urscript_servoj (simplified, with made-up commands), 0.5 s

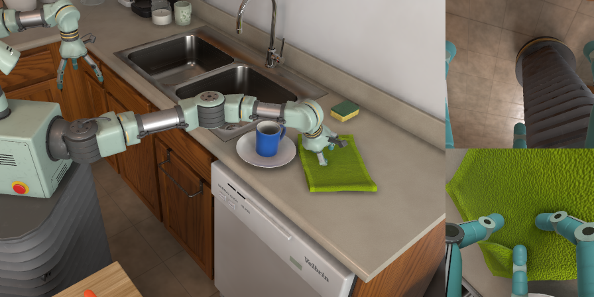R joints 95 57 84 43 91 92 -72, 297 -901 27, 40 -35 -85, -43 75 -51, 41, tips 0 -29 147, 25 14 146, -25 14 147. L joints 112 9 -91 82 -108 117 -56, 489 -13 130, 0 0 -100, 0 -100 0, 142, tips 0 82 147, 71 -41 147, -71 -41 147. Torso joints 285. Camera -858 -703 936, 78 9 -62, 12 -99 1
right: servoj([1.6542, 0.9868, 1.4624, 0.7511, 1.5812, 1.6013, -1.2545])
right: rq_move(181)
right: set_thumb([0.000, -0.029, 0.147])
right: set_index([0.025, 0.014, 0.146])
right: set_middle([-0.025, 0.014, 0.147])
left: servoj([1.9540, 0.1599, -1.5905, 1.4285, -1.8888, 2.0446, -0.9730])
left: rq_move(0)
left: set_thumb([0.000, 0.082, 0.147])
left: set_index([0.071, -0.041, 0.147])
left: set_middle([-0.071, -0.041, 0.147])
set_torso([0.285])

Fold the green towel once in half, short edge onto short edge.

right: servoj([1.6404, 0.9632, 1.4485, 0.7502, 1.5795, 1.5721, -1.2196])
right: rq_move(137)
right: set_thumb([0.000, -0.036, 0.147])
right: set_index([0.040, 0.027, 0.147])
right: set_middle([-0.032, 0.019, 0.147])
left: servoj([1.9545, 0.1575, -1.5909, 1.4264, -1.8887, 2.0452, -0.9733])
